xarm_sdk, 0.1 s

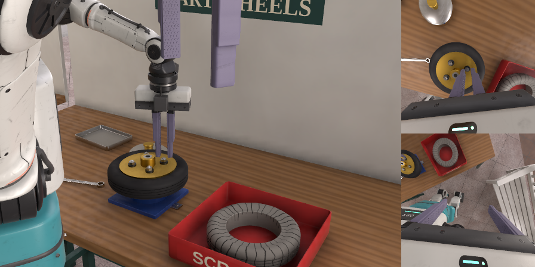R 280 -277 492, 0 0 -100, 0 -100 0, 128. L 437 218 133, 0 1 -100, 86 -51 0, 18. Base. Camera 53 -747 620, 41 82 -39, 90 -44 1
right.set_servo_cartesian([280.0, -276.7, 491.8, -180.0, 0.0, -0.1])
right.set_gripper_position(850)
left.set_servo_cartesian([437.3, 218.3, 133.5, -179.8, -0.3, 59.1])
left.set_gripper_position(119)
base.move(0.0, 0.0, 0.0)

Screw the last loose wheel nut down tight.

right.set_servo_cartesian([279.9, -276.8, 492.2, -180.0, 0.0, -0.1])
left.set_servo_cartesian([437.1, 223.0, 118.8, -180.0, 0.0, 78.2])
left.set_gripper_position(0)
base.move(0.1, 0.0, 0.0)
